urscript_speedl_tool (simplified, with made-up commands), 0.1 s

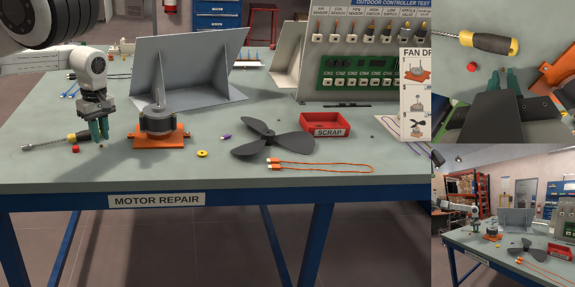R -317 563 975, 1 100 0, 70 -1 71, 19. Base. Camera 1479, 2 51 86, 100 -4 0

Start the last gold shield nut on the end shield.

speedl(in_tool([0.002, -0.001, 0.036, 0.00, 0.00, 0.00]), a=5)
rq_move(203)
set_base([0.000, 0.000, 0.00])
